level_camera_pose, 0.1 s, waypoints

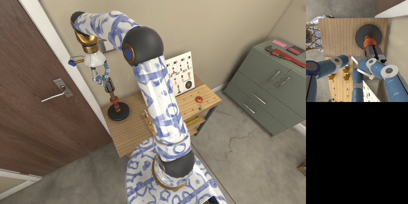R -259 479 486, -2 99 -10, 2 10 99, 13, tips 0 -24 147, 8 6 147, -8 6 146. Base. Head -29 54. Camera 867, 0 81 58, 100 0 0
R435620371498599490502510599013t500500500i500500500m500500500 B500500500 E500500

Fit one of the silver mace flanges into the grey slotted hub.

R435625371498599490501510599011t500500501i485498493m516497492 B499499501
